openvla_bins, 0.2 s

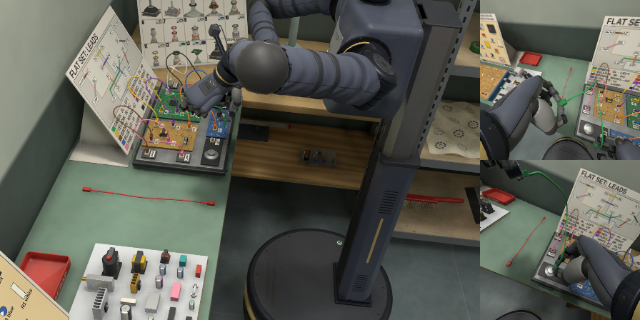R -45 -123 1599, -12 93 36, -99 -14 3, 0, tips 15 36 124, 17 54 125, 6 44 64, -10 42 57, -22 41 51. L -108 -136 1435, -12 37 92, 84 -45 29, 1, tips 18 -34 106, 18 -57 107, 7 -45 62, -10 -43 56, -22 -42 51. Base. Camera 1899, 7 -75 -65

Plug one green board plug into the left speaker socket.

122 124 159 128 128 128 0 128 128 128 128 128 128 128 129 128 128 128 128 128 129 127 131 149 164 133 162 149 0 128 128 128 128 128 128 128 128 128 128 128 128 128 128 128 128 128 128
